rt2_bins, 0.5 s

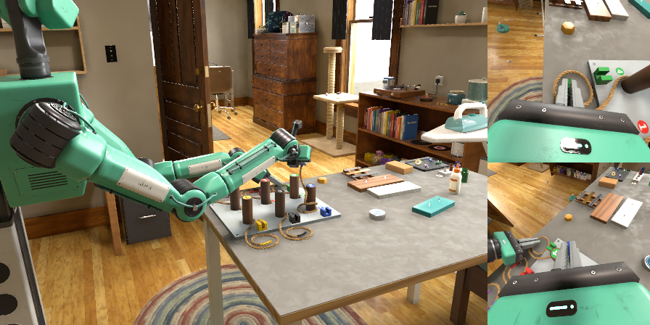R 849 36 965, 64 53 -55, 68 -73 9, 6. L 844 214 821, 78 -17 -60, -22 -98 0, 6. Base. Camera 145 -1182 1420, 35 89 -31, 93 -37 -3

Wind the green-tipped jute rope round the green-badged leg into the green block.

0 173 58 106 130 136 111 254 125 123 208 127 124 99 255 128 128 128
